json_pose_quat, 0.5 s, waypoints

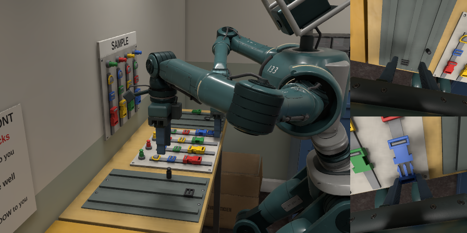R 293 -118 23, 0 0 -100, 1 -100 0, 33. L 388 305 140, 0 0 -100, 1 -100 0, 46. Base. Camera 170 1119 503, 21 -92 -32, -98 -22 -1
{"right": {"position": [0.293, -0.118, 0.023], "rotation": [0.002, 1.000, 0.003, -0.001], "gripper": 0.033}, "left": {"position": [0.388, 0.305, 0.140], "rotation": [0.000, -1.000, -0.004, 0.002], "gripper": 0.046}, "base": [0.000, 0.000, 0.000]}

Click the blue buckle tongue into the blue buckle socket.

{"right": {"position": [0.314, -0.118, 0.021], "rotation": [0.000, 1.000, -0.001, -0.002], "gripper": 0.022}, "left": {"position": [0.387, 0.305, 0.140], "rotation": [-0.002, -1.000, -0.003, 0.001]}}
